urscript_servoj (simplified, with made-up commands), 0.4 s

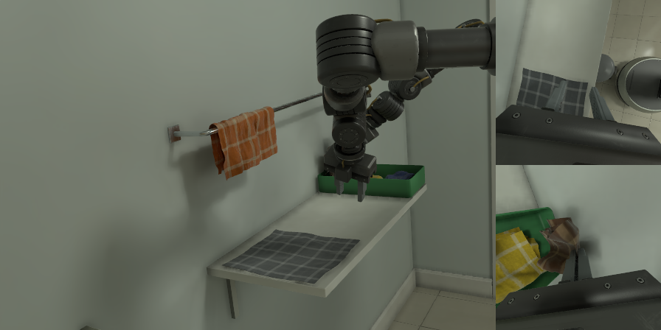R joints 91 35 -122 78 -16 -28 35, 783 -313 971, 82 3 -57, 57 1 82, 3. L joints 98 36 -118 109 -38 -6 66, 550 146 956, 24 -42 -88, -97 0 -26, 44. Torso joints 783. Base. Camera 41 1253 1339, 57 -79 -23, -82 -56 -12
right: servoj([1.5961, 0.6164, -2.1377, 1.3614, -0.2731, -0.4949, 0.6027])
right: rq_move(249)
left: servoj([1.7173, 0.6230, -2.0595, 1.8958, -0.6560, -0.0989, 1.1592])
left: rq_move(152)
set_torso([0.783])
set_base([0.000, 0.000, 0.0000])

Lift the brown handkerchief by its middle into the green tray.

right: servoj([1.5820, 0.6569, -2.1429, 1.3052, -0.1671, -0.3479, 0.5278])
right: rq_move(243)
set_base([0.000, 0.000, 0.0004])
